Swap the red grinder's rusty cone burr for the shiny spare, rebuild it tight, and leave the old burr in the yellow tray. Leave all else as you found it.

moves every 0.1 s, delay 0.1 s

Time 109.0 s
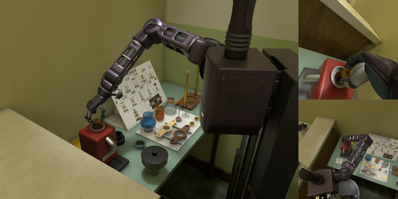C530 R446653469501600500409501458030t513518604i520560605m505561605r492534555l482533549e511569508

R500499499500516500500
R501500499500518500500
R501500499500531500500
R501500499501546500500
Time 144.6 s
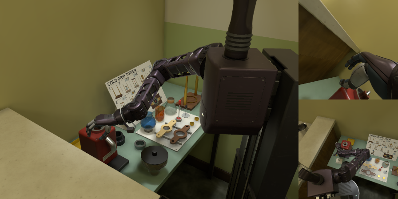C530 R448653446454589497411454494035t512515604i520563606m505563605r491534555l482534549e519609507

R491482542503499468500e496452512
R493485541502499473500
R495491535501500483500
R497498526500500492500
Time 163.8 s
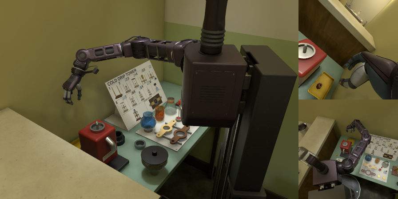C530 R418643493500600500441500419033t513516605i520562605m505562605r492534556l482533550e495589516

B466521509
B464522510
B471518508
B485509504
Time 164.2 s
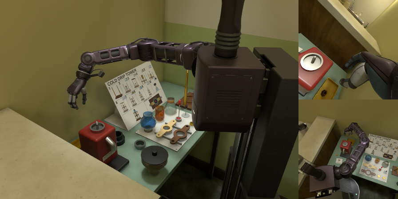C530 R427642481500600500443500418033t513516605i520562605m505562605r492534556l482533550e504589507

hold
hold
hold
hold
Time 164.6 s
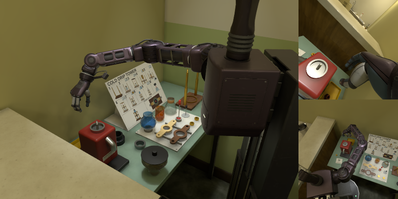C530 R430643478500600500444500417033t513516605i520562605m505562605r492534556l482533550e506589503

hold
hold
hold
hold
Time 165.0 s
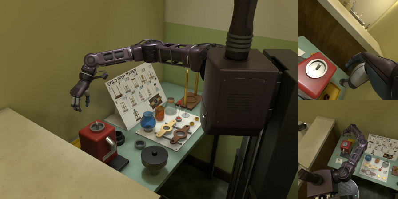C530 R430642478500600500444500417033t513516605i520562605m505562605r492534556l482533550e506589503

hold
hold
R507492493499502501500
R514487486497503502500
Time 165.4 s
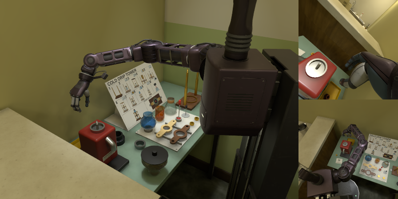C530 R430643478500600500444500417033t513516605i520562605m505562605r492534556l482533550e506589503

R526493476493506506500
R536505467489508509500
R544516460486511512500
R544520459485512512500
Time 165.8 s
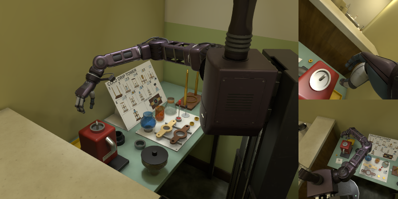C530 R438641470492599492438489422033t513516605i520562605m505562605r492534556l482533550e516589511

R539520462489511509500
R531515468494508504500
R526513471497506501500
R526516471498507500500
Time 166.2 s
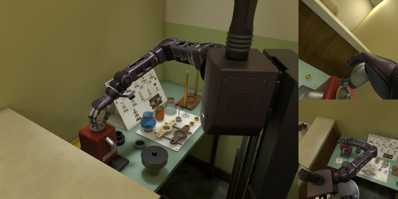C530 R452648455478596480430471435033t513516605i520562605m505562605r492534556l482533550e527591517

R530522468500510501500
R533527465501513500500
R532536465502515498500
R527545469504515494500
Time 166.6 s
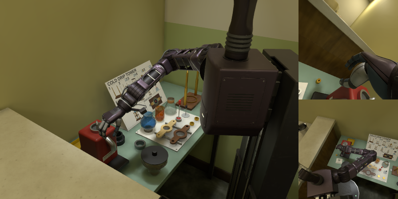C530 R464656443476595482423470444033t513516605i520562605m505562605r492534556l482533550e532606515

R519555477507513488500
R511559484509512483500
R505560491509510483500
R501555495507508487500
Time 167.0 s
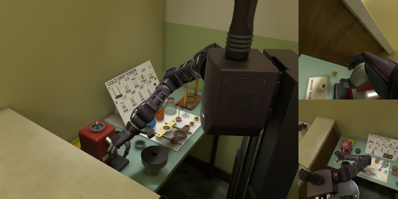C530 R472677433487599493410486458033t513516605i520562605m505562605r492534556l482533550e531624504

R500543499504505493500
R500531500
R501517500
hold
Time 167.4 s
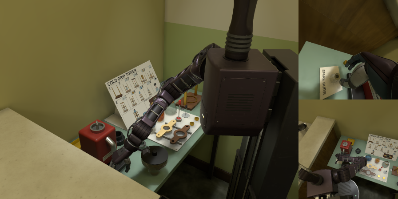C530 R473695433500600500406500465033t513516605i520562605m505562605r492534556l482533550e530632496

hold
hold
R500500499
hold
R500500499
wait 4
R499500500
hold
